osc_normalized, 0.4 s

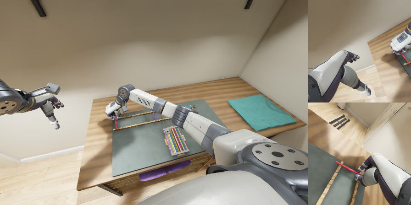R 611 8 853, 0 0 -100, 25 97 0, 0, tips 15 37 124, 16 54 126, 6 43 71, -10 40 64, -21 40 58. L 546 201 1069, 0 0 -100, -100 0 0, 96, tips 15 12 123, 21 -106 124, 4 -106 125, -13 -107 122, -28 -104 102. Base. Camera 124 -34 1430, 64 -30 -71, -42 -91 0

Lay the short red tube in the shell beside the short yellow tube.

[-0.396, -0.384, 0.082, -0.055, -0.052, -0.024, 1.00, 0.000, 0.000, 0.000, 0.000, 0.000, 0.000, 0.000, 0.000, 0.000, 0.000, 0.000, 0.000, 0.000, 0.000, 0.000, 0.000, 0.000, 0.000, 0.000, 0.000, 0.000, -1.00, 0.000, 0.000, 0.000, 0.000, 0.000, 0.000, 0.000, 0.000, 0.000, 0.000, 0.000, 0.000, 0.000, 0.000, 0.000, 0.000, 0.000, 0.000]
